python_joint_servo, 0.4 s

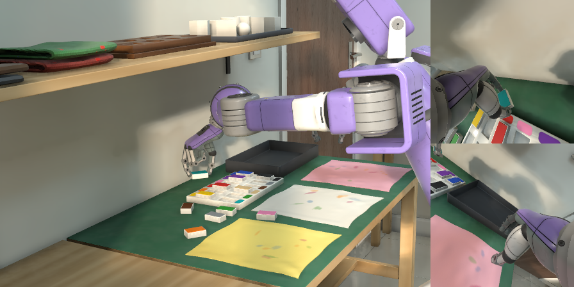R joints 138 99 -107 128 -112 57 -148, 434 -372 87, 0 0 -100, 100 5 0, 61, tips 15 9 125, 24 85 125, 6 85 125, -10 40 66. L joints 117 7 -90 66 49 -99 107, 647 35 56, 1 0 -100, -66 -75 -1, 26, tips 15 -18 124, 15 -74 125, 6 -44 63, -10 -41 57. Torso joints 317. Base. Camera -378 1435 544, 55 -80 -23, -83 -56 -3
right.servo_j([2.414, 1.736, -1.873, 2.229, -1.954, 0.988, -2.590])
right.gripper.move(0.061)
right.move_thumb(0.015, 0.009, 0.125)
right.move_index(0.024, 0.085, 0.125)
right.move_middle(0.006, 0.085, 0.125)
right.move_ring(-0.010, 0.040, 0.066)
left.servo_j([2.045, 0.115, -1.562, 1.157, 0.848, -1.724, 1.868])
left.gripper.move(0.026)
left.move_thumb(0.015, -0.018, 0.124)
left.move_index(0.015, -0.074, 0.125)
left.move_middle(0.006, -0.044, 0.063)
left.move_ring(-0.010, -0.041, 0.057)
torso.move(0.317)
base.move(0.000, 0.000, 0.000)

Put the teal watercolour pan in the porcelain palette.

right.servo_j([2.414, 1.736, -1.872, 2.230, -1.955, 0.989, -2.590])
right.move_thumb(0.015, 0.008, 0.125)
right.move_ring(-0.010, 0.040, 0.065)
left.servo_j([2.064, 0.369, -1.579, 1.611, 0.857, -1.693, 1.803])
left.gripper.move(0.011)
left.move_thumb(0.015, -0.030, 0.122)
left.move_index(0.016, -0.063, 0.123)
left.move_middle(0.006, -0.045, 0.063)
left.move_ring(-0.010, -0.042, 0.056)
